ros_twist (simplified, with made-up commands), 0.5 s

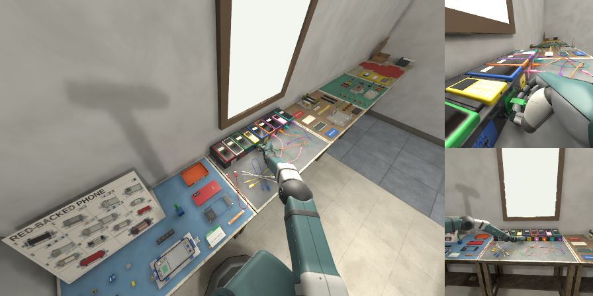R 624 616 20, 2 75 -66, 100 3 7, 3, tips 18 35 107, 18 60 110, 6 45 63. Base. Head 52 50. Camera -12 235 825, 40 51 -77, 79 -62 0

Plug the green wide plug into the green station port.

twist: {linear: {x: 0.001, y: -0.006, z: 0.000}, angular: {x: 0.00, y: 0.00, z: -0.01}}
gripper: {position: 0.000}
thumb: {thumb_x: 0.000, thumb_y: 0.000, thumb_z: 0.000}
index: {index_x: 0.000, index_y: 0.000, index_z: 0.000}
middle: {middle_x: 0.000, middle_y: 0.000, middle_z: 0.000}
cmd_vel: {linear: {x: 0.000, y: 0.000}, angular: {z: -0.005}}
head: {pan: 0.00, tilt: 0.00}
